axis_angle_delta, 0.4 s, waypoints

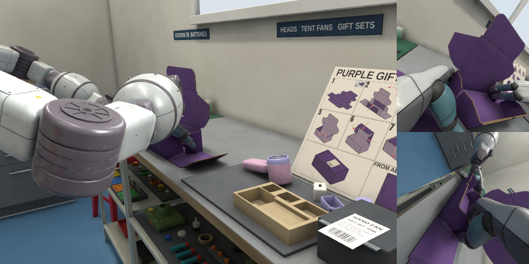R 758 -102 38, 60 -1 -80, 2 100 0, 0, tips 22 47 153, 30 65 154, 5 66 153. L 727 82 21, 3 -88 -47, -100 0 -5, 119, tips 19 45 130, 30 -148 141, 7 -137 151. Base. Camera 283 -1086 368, 44 86 -26, 88 -47 -6

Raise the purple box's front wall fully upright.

right position: -0.1 0.1 -0.6; rotation: -0.29 0.88 0.37 0.6; thumb: 0.5 1.6 -0.6; index: -0.1 -1.4 -0.5; middle: 0.1 -0.3 -0.1
left position: 0.3 -0.1 0.2; rotation: 0.09 0.74 0.67 1.6; thumb: 0.2 -0.3 0.2; index: 0.0 0.1 0.0; middle: -0.1 0.6 0.2
base: 0.0 0.0 0.0
